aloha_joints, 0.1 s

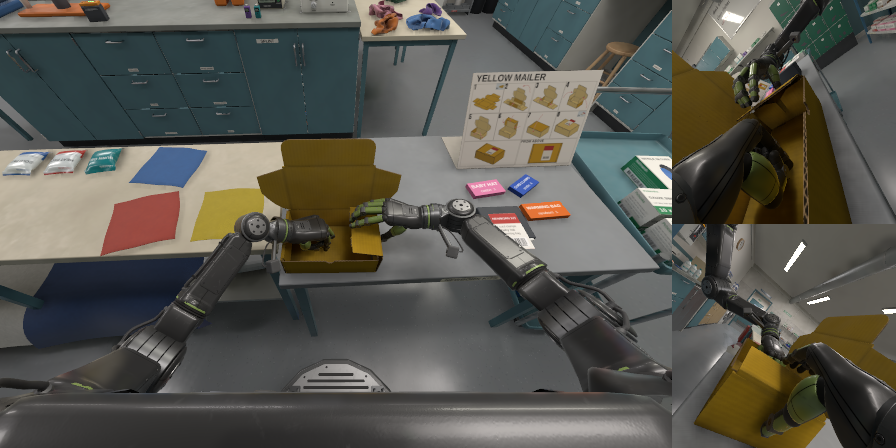R joints 33 35 -45 72 133 -63 -96, 466 -86 881, 4 70 -72, 6 71 70, 90, tips 14 -6 125, 21 98 126, 4 100 126, -12 98 122, -28 97 105. L joints 19 20 -30 89 70 -58 -56, 458 27 815, 11 -32 -94, -28 90 -34, 0, tips 21 -44 80, 18 -44 123, 6 -43 74, -10 -40 66, -22 -38 60. Torso joints 471. Base. Head 0 54. Camera 95 -2 1430, 59 0 -81, 0 -100 0
[0.339, 0.342, -0.519, 1.547, 1.225, -1.010, -0.975, 0.00, 0.021, -0.044, 0.080, 0.018, -0.044, 0.123, 0.006, -0.043, 0.074, -0.010, -0.040, 0.066, -0.022, -0.038, 0.060, 0.573, 0.617, -0.787, 1.264, 2.315, -1.099, -1.675, 0.94, 0.014, -0.006, 0.125, 0.021, 0.098, 0.126, 0.004, 0.100, 0.126, -0.012, 0.098, 0.122, -0.028, 0.097, 0.105, 0.471, 0.000, 0.000, 0.000, -0.001, 0.944]

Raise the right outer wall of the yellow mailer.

[0.333, 0.344, -0.523, 1.534, 1.219, -1.012, -0.983, 0.00, 0.022, -0.045, 0.081, 0.020, -0.034, 0.118, 0.006, -0.043, 0.075, -0.010, -0.040, 0.066, -0.022, -0.038, 0.060, 0.589, 0.638, -0.808, 1.302, 2.333, -1.074, -1.652, 1.00, 0.015, -0.013, 0.123, 0.021, 0.106, 0.124, 0.004, 0.106, 0.126, -0.012, 0.105, 0.122, -0.028, 0.103, 0.102, 0.470, 0.000, 0.000, 0.000, -0.002, 0.944]
